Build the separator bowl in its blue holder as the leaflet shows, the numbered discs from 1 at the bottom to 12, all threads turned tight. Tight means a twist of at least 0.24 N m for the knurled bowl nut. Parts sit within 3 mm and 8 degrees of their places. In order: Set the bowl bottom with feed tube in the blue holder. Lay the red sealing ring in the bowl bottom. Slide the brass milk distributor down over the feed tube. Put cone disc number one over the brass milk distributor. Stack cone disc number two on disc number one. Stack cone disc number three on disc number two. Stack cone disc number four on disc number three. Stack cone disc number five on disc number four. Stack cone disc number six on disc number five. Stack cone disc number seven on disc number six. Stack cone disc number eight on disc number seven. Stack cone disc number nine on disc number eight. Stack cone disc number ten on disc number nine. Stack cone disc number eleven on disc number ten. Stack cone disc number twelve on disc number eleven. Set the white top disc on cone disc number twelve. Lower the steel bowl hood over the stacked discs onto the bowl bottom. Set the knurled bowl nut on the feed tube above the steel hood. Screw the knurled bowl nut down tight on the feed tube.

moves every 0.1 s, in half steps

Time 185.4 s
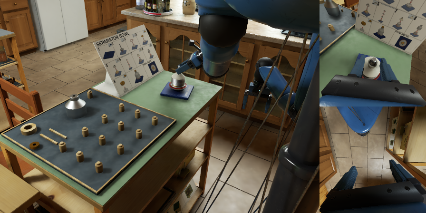C532 R621680531500600498407501536094e635634455 L525644568423562518524500597044e554599479

L515466495
L521440488
L516424481500500498512
L484432468500498498500
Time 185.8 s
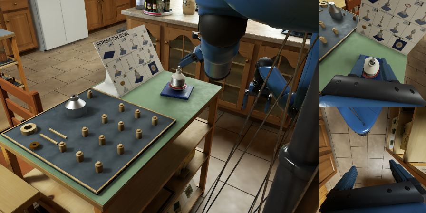C532 R621680531500600498407501536094e635634455 L529632566424562519524500597044e555602477

L446454456499494496500
L417482454499492496500
L405504458499494496500
L403514458498494498500
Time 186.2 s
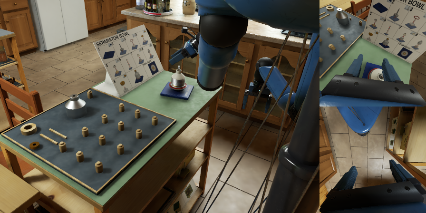C532 R621680531500600498407501536094e635634455 L514627556426565516520499598056e547610471

L405514458498494498500
L406512458501494496500
L406512458501494496500
L406514458499494496500
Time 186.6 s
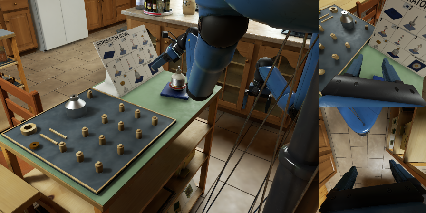C532 R621680531500600498407501536094e635634455 L493630547427567512516499599056e537616464

L406514460499494496500
L406514460499494496500
L406514458498494498500
L406512458500494498500
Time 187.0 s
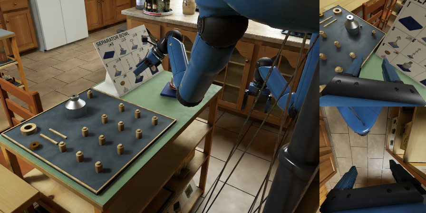C532 R621680531500600498407501536094e635634455 L472634538429570508511499599056e529619459

L406512458501494496500
L406512458499494496500
L406512460499494496500
L406512460501494496500
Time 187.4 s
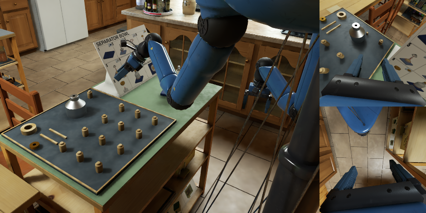C532 R621680531500600498407501536094e635634455 L451636528431572505507499600056e520620455

L406514460501494496500
L408514459499496496500
L408512459499496496500
L406512458501494496500
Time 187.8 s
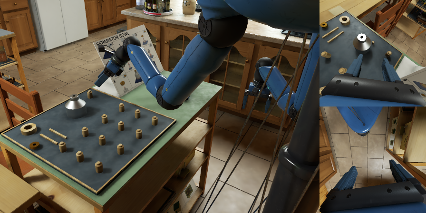C532 R621680531500600498407501536094e635634455 L430640519433574502503500600056e511618453

L408512461501494496500
L412512462499494496500
L417510465498496498500
L438508473500496498500
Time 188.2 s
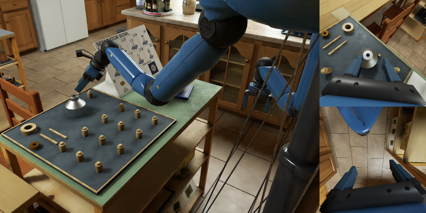C532 R621680531500600498407501536094e635634455 L411642511436576499499500600056e500614452

L461504482
L482500490
L495500497
L500498500
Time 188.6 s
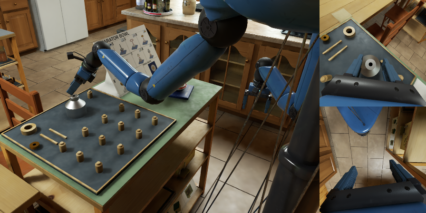C532 R621680531500600498407501536094e635634455 L405643508436577499497500600056e497612452

hold
L500500500
hold
L500502500
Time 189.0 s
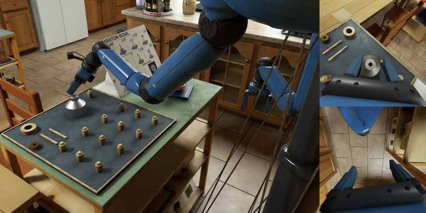C532 R621680531500600498407501536094e635634455 L405643508436577499497500600056e497612452

L502516498
L503534496
L501542496498498500500
L500538498
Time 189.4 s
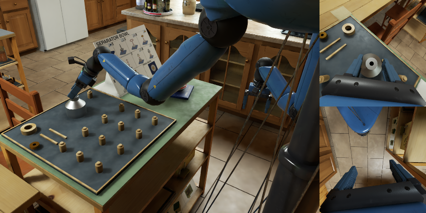C532 R621680531500600498407501536094e635634455 L405649507436577498497500600056e498613451

L500524498
L500508498
hold
L500498500500500500469
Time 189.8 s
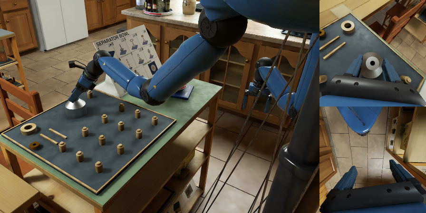C532 R621680531500600498407501536094e635634455 L405653507436577497496500600056e498613451

hold
hold
hold
hold
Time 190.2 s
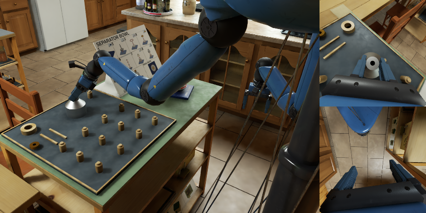C532 R621680531500600498407501536094e635634455 L405653507436577497496501600037e498613451

hold
hold
hold
L500482500
L504462501500502500500
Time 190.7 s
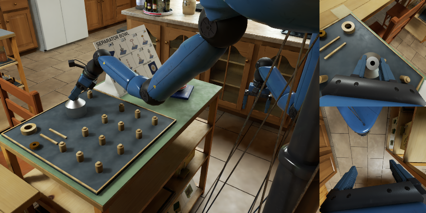C532 R621680531501600498407501536094e635634455 L405650507436577497497501600037e498613451

L516440509500504500500
L535434517500506500500
L561444531502512500500
L583464542500518500500
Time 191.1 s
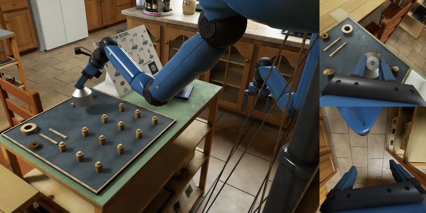C532 R621680531501600498407501536094e635634455 L415638513436577503504500600037e501614452

L591472545500520502500
L592474548500520502500
L592476548500520500500
L592474548500518500500
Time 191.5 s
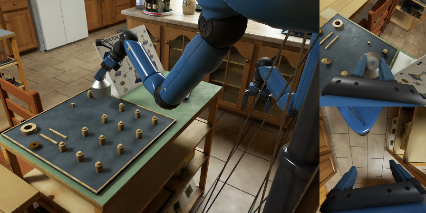C532 R621680531501600498407501536094e635634455 L435633523437577512519500598037e510618453

L594474548500518500500
L594474548500520500500
L593474546500520500500
L593474546500520500500
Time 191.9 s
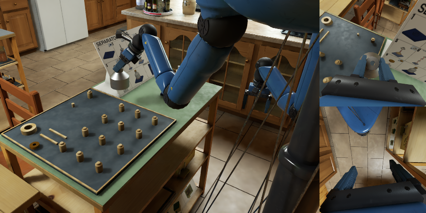C532 R621680531501600498407501536094e635634455 L456628534439577521533501594037e518619455

L592474548500520500500
L592472548500520498500
L593474546500520498500
L595474546500520500500
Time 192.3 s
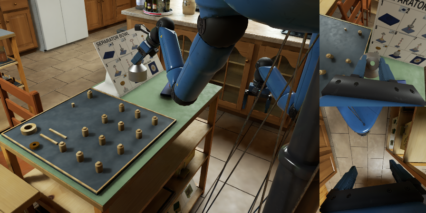C532 R621680531501600498407501536094e635634455 L476622544444577530547501588037e525618460

L595474546500520500500
L595474546500520500500
L593474546502518500500
L593474546502518500500
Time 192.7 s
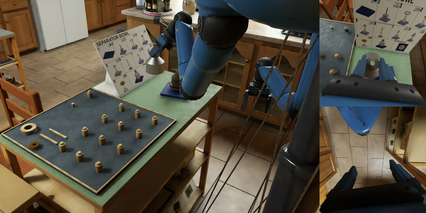C532 R621680531501600498407501536094e635634455 L497617555448577538560500580037e532615465

L595478546500518500500
L595484546500516500500
L591488543500510500500
L582494539500506500500
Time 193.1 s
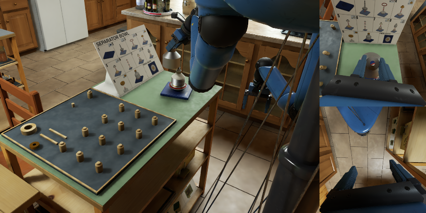C532 R621680531501600498407501536094e635634455 L517614565452577542567501574037e541610471

L563498529
L543500519
L521500508
L506498501
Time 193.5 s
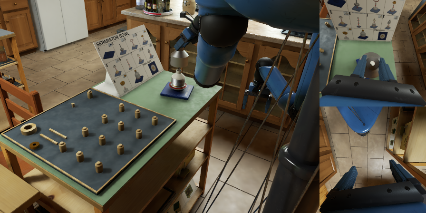C532 R621680531500600498407501536094e635634455 L525614569453577543568501574037e545607474

hold
hold
hold
hold
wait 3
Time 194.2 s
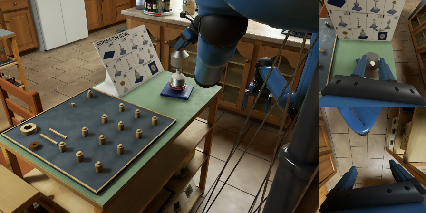C532 R621680531500600498407501536094e635634455 L525614569453577543568501574037e545607474

L501498496
hold
hold
hold
L500514500502502500500
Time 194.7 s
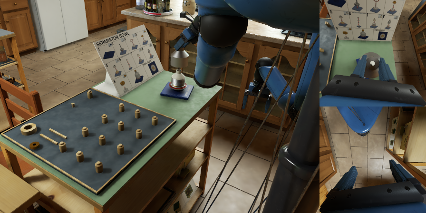C532 R621680531500600498407501536094e635634455 L525614569453577543568501574037e545607474

L500534500
L500556500
L500570500
L500576498
